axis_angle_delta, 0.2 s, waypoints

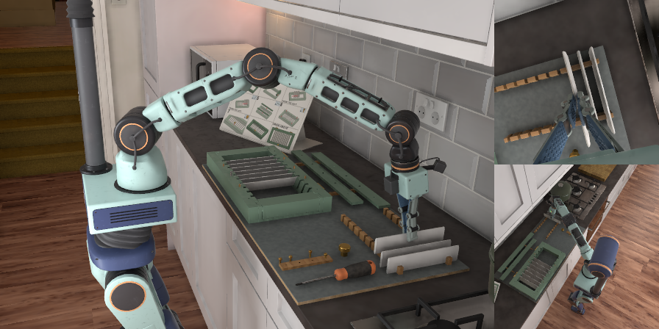R 630 -354 76, 20 0 -98, -1 -100 0, 5. Base. Camera -135 -1335 712, 30 88 -36, 95 -32 1

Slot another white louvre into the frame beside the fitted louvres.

position: -0.5 1.0 3.5; rotation: 0.99 0.15 0.00 0.5; gripper: 0.0
base: 0.0 0.0 0.0
